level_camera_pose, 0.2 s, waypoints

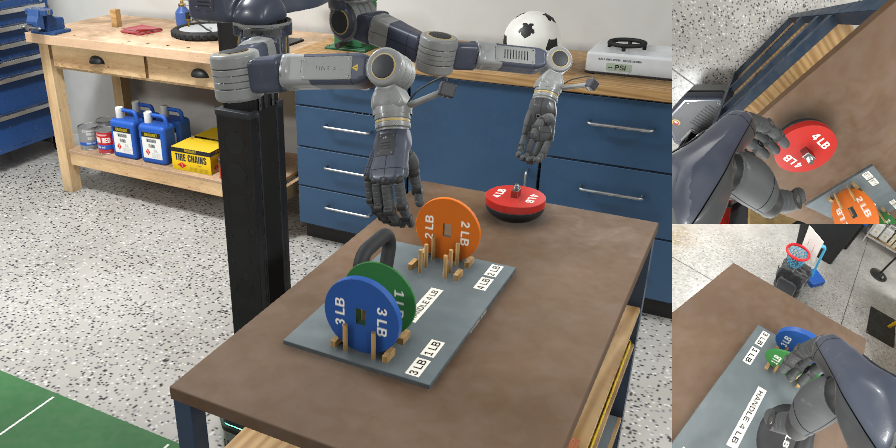R 121 517 1188, 33 94 7, -41 21 -88, 45, tips 15 17 124, 21 77 126, 4 76 126, -12 77 122, -28 79 109. L 457 591 1720, -50 24 -83, -15 -97 -19, 51, tips 15 -14 124, 21 -80 125, 4 -80 125, -12 -81 121, -27 -83 109. Base. Camera 729, -1 41 91, 100 2 0
R530629547533594507459521412045t500500500i500500500m500500500r500500500l500500500 L614648680450524417485403481051t500500500i500500500m500500500r500500500l500500500 B500500500

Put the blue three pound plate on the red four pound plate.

R523632536532595498455513412045r500499500 L614648680450524417485403481052m500499500
